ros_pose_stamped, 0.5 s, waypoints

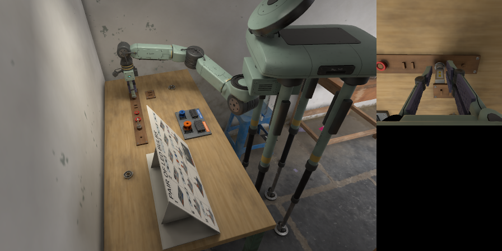R 807 -230 937, 0 0 -100, 27 -96 0, 32. Base. Camera 456 909 1657, 3 -76 -65, -100 -1 -3
pose: {position: {x: 0.8065, y: -0.2297, z: 0.9370}, orientation: {x: 0.991, y: 0.137, z: -0.001, w: 0.000}}
gripper: {position: 0.0316}
base: {forward: 0.0000, left: 0.0000, turn_left: 0.000}

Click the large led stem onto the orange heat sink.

pose: {position: {x: 0.8062, y: -0.2296, z: 0.9244}, orientation: {x: 0.991, y: 0.137, z: 0.000, w: 0.000}}
